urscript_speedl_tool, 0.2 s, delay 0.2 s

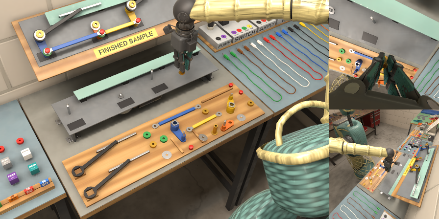R 92 927 1047, 1 100 0, 79 0 61, 10. Camera 1120, 2 75 66, 100 -3 0

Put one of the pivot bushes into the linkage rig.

speedl(in_tool([0.175, -0.126, 0.000, 0.00, 0.00, 0.00]), a=5)
rq_move(254)
